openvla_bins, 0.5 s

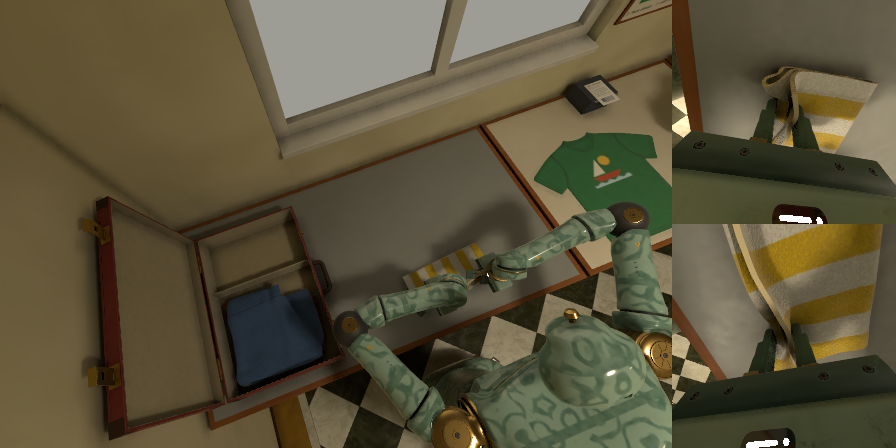R 484 177 1081, 3 31 95, -38 -88 30, 23. L 315 243 1065, 3 31 95, -37 -88 30, 22. Base. Camera 1110, -7 -41 -91

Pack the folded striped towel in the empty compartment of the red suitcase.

126 122 130 128 129 128 14 126 122 130 128 129 129 27 128 128 128
